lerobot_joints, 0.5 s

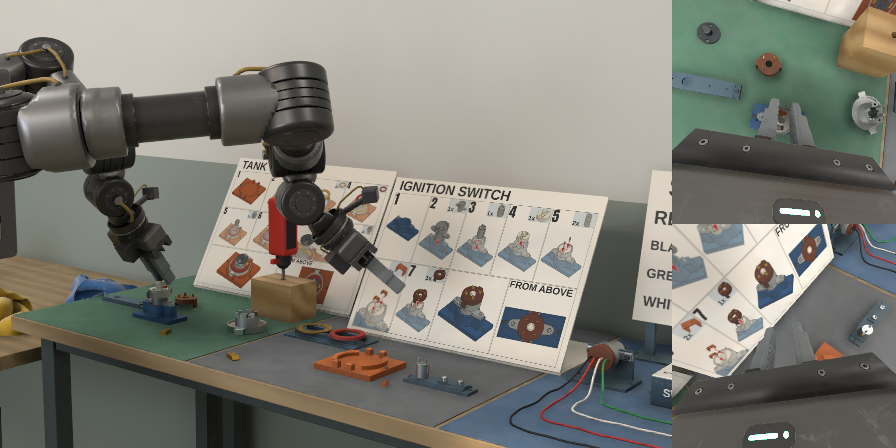R joints 101 46 -119 99 -69 -44 1, 636 -472 123, 58 -47 -67, -63 -78 0, 24. L joints 104 -8 -122 103 -67 -27 21, 554 3 81, 58 1 -81, 0 -100 -1, 16. Torso joints 758. Base. Camera -707 -1482 491, 75 64 -16, 65 -76 1
{"right_j1.pos": 101.3, "right_j2.pos": 46.4, "right_j3.pos": -119.3, "right_j4.pos": 99.2, "right_j5.pos": -68.8, "right_j6.pos": -43.9, "right_j7.pos": 0.7, "right_grip.pos": 22, "left_j1.pos": 103.8, "left_j2.pos": -7.7, "left_j3.pos": -121.8, "left_j4.pos": 102.6, "left_j5.pos": -66.7, "left_j6.pos": -27.1, "left_j7.pos": 20.8, "left_grip.pos": 15, "t1.pos": 758.2, "forward.pos": 0.0, "left.pos": 0.0, "turn_left.pos": 0.0}

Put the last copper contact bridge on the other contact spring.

{"right_j1.pos": 101.2, "right_j2.pos": 46.3, "right_j3.pos": -119.3, "right_j4.pos": 99.1, "right_j5.pos": -68.7, "right_j6.pos": -43.9, "right_j7.pos": 0.6, "right_grip.pos": 22, "left_j1.pos": 109.3, "left_j2.pos": -6.7, "left_j3.pos": -119.1, "left_j4.pos": 105.1, "left_j5.pos": -68.0, "left_j6.pos": -22.5, "left_j7.pos": 21.6, "left_grip.pos": 15, "t1.pos": 758.7, "forward.pos": 0.0, "left.pos": 0.0, "turn_left.pos": 0.0}
